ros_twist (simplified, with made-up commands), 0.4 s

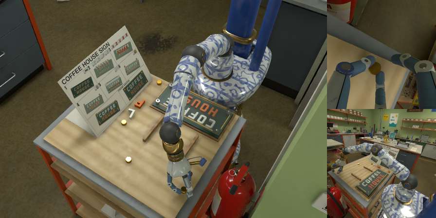R 731 194 55, 25 44 -87, 97 -6 25, 31, tips 0 -22 150, 25 14 147, -19 8 146. Base. Camera 1220 398 1209, -53 -33 -79, -54 84 1

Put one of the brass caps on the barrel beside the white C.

twist: {linear: {x: -0.238, y: -0.010, z: 0.047}, angular: {x: 0.01, y: 0.06, z: 0.20}}
gripper: {position: 0.016}
thumb: {thumb_x: 0.000, thumb_y: 0.000, thumb_z: 0.000}
index: {index_x: 0.000, index_y: 0.000, index_z: 0.000}
middle: {middle_x: 0.000, middle_y: 0.000, middle_z: 0.000}
cmd_vel: {linear: {x: 0.000, y: 0.000}, angular: {z: 0.000}}
